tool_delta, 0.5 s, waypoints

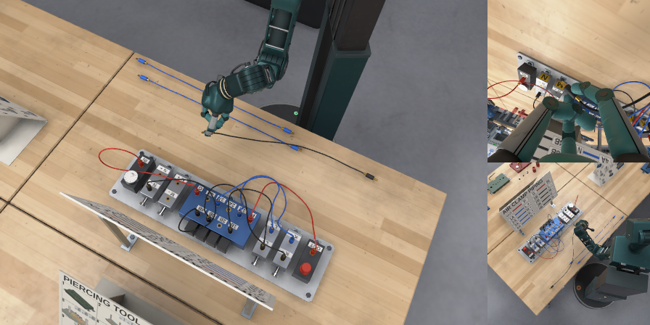R -80 1087 648, -29 91 -29, 82 7 -57, 21, tips 0 30 106, 12 7 153, -12 7 153. Base. Camera 1233, 2 90 44, 100 -2 0

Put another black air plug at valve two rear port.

R366597519446490537486t500500499i485491491m515491491 B500500500
